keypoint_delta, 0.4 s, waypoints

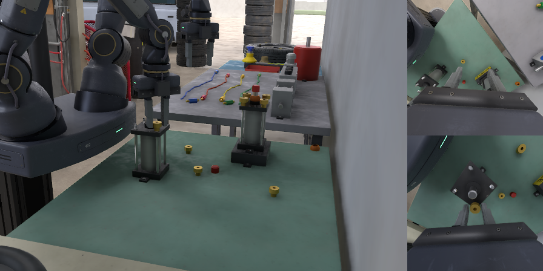R -112 312 999, 0 100 0, 87 0 49, 29. L -8 201 1283, 0 100 0, 88 0 47, 60. Base. Camera 473, 1 33 95, 100 -3 0

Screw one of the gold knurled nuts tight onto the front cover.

R500500500537500475460500524 L500500500 B500500500
